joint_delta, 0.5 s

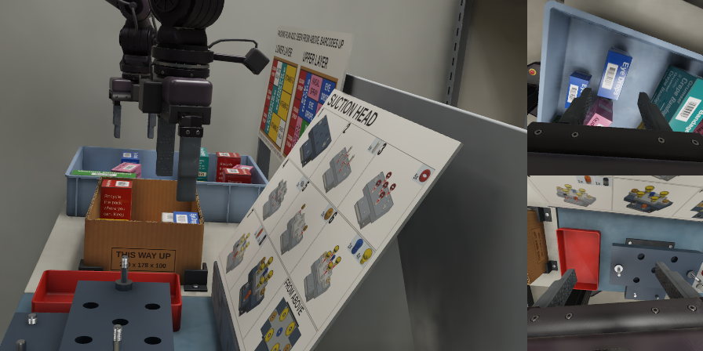R joints 109 73 -117 113 -80 2 129, 408 -347 220, 0 0 -100, 0 -100 0, 110. L joints 99 62 -124 86 -64 6 27, 485 416 140, 0 1 -100, 100 4 1, 64. Torso joints 830. Base. Camera 227 -1131 409, 34 91 -22, 94 -33 9

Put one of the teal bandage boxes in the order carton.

R502501501501497501500500 L477514519400489534411500 T499 B500500500
